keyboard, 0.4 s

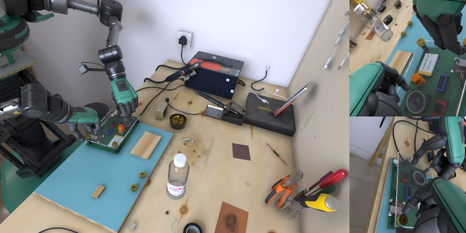R -249 494 476, 0 100 -1, 63 0 77, 12, tips 14 27 124, 17 64 126, 6 45 75, -10 41 66, -22 40 59. L -155 497 579, 0 100 0, -54 0 84, 32, tips 15 -14 125, 15 -79 125, 6 -43 74, -10 -40 66, -22 -39 60. Base. Camera 558, 5 64 77, 100 -7 0

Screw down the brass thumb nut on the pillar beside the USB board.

R> x12 thumb -6 9 0 index 7 -9 -1 L> index 0 1 1
